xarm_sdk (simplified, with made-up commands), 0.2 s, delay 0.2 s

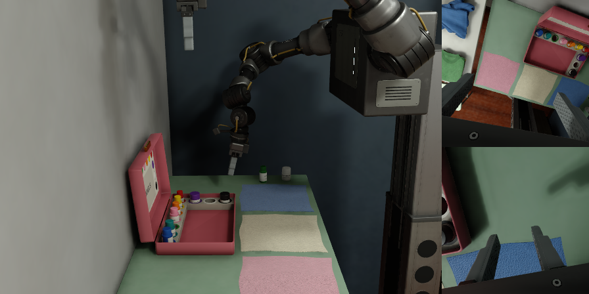R 455 -307 95, 22 -2 -97, -9 -100 0, 44. L 587 237 616, 0 0 -100, 0 -100 0, 110. Camera 575 1427 723, -5 -95 -30, -100 6 -2
right.set_servo_cartesian([454.8, -306.6, 95.0, 180.0, -12.9, -5.4])
right.set_gripper_position(338)
left.set_servo_cartesian([587.4, 237.0, 616.5, 180.0, 0.0, 0.0])
left.set_gripper_position(850)

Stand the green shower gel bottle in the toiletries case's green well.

right.set_servo_cartesian([390.7, -355.2, 92.9, 179.9, -15.1, -11.7])
right.set_gripper_position(315)
left.set_servo_cartesian([587.2, 236.4, 616.8, 180.0, 0.0, 0.0])
